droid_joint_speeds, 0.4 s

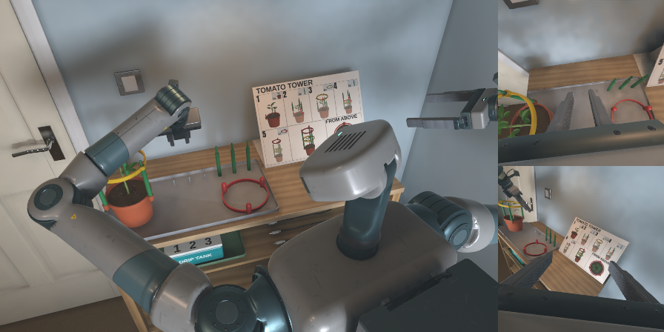R joints -12 63 85 135 -71 91 5, 356 -480 343, 86 34 -37, 39 -92 8, 128. L joints 98 34 -75 105 -109 89 58, 708 126 241, 57 -11 -81, -19 -98 -1, 35. Torso joints 632. Base. Camera -229 316 881, 71 -32 -63, -44 -89 -5

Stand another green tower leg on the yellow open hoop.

[0.00, 0.00, 0.00, 0.00, 0.00, 0.00, 0.00, 0.00, -0.15, -0.33, -0.18, -0.11, -0.24, -0.16, 0.17, 0.73, -0.001, 0.000, 0.000, 0.000]
